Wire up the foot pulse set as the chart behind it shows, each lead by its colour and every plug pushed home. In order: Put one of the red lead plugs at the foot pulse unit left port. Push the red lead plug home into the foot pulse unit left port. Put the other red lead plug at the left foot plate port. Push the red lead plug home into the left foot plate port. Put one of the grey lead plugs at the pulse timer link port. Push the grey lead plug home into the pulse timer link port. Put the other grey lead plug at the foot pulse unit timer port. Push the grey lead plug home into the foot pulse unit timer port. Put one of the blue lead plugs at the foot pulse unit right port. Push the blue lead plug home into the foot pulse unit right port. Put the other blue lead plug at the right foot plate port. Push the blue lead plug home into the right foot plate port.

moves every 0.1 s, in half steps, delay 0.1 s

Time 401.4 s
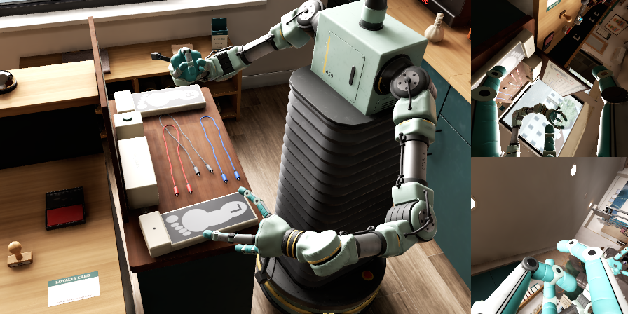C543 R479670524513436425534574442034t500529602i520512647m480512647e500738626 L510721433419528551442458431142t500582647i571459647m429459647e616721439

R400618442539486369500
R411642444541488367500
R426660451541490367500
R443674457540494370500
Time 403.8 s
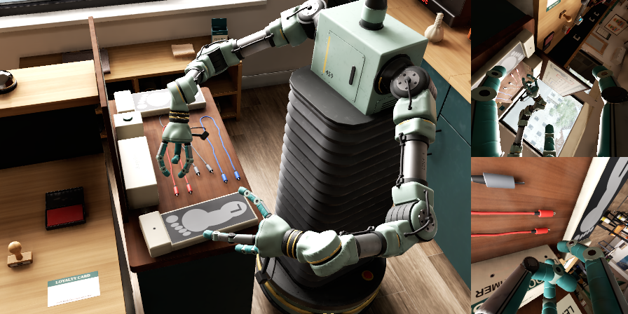C543 R467760514494580440497440420034t500529602i520512647m480512647e492726616 L510721433419528551442458431142t500582647i571459647m429459647e617721439

hold
hold
hold
hold
hold
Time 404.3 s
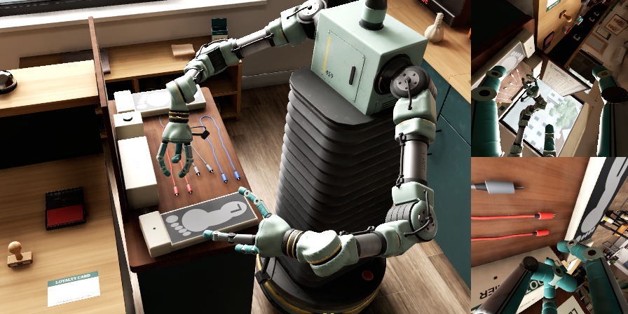C543 R467760514495581441494441419034t500529602i520512647m480512647e491725615 L510721433419528551442458431142t500582647i571459647m429459647e617721439

R501506502500502500500
R501518502
R502538503500504500500
R502550503e518536491
R502558503
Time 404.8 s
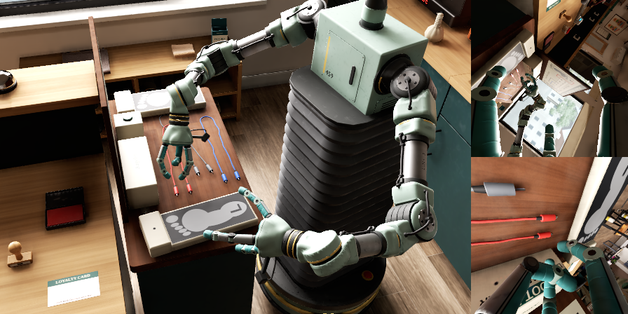C543 R467764514495581442492441419034t500529602i520512647m480512647e492726615 L510721433419528551442458431142t500582647i571459647m429459647e617721439

R501558502
R501550502
R502540503
hold
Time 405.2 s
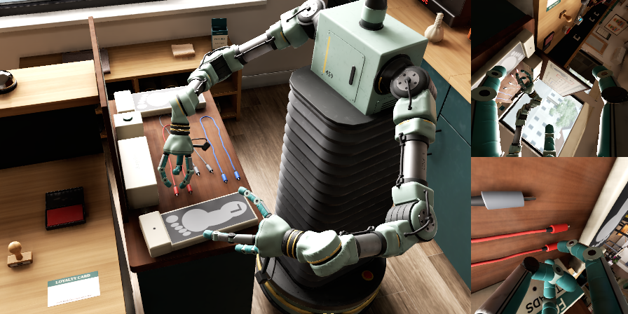C543 R467773514494581442492441419034t500529602i520512647m480512647e495732615 L510721433419528551442458431142t500582647i571459647m429459647e617721439

hold
R501502502
hold
R501498502
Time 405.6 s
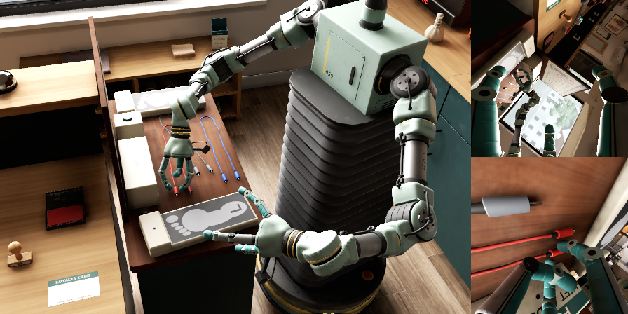C543 R467775514494581442492441419034t500529602i520512647m480512647e496733615 L510721433419528551442457431142t500582647i571459647m429459647e617721439

hold
Ri492495500m508495500
Ri486491493m514491493
Ri486491493m514491493
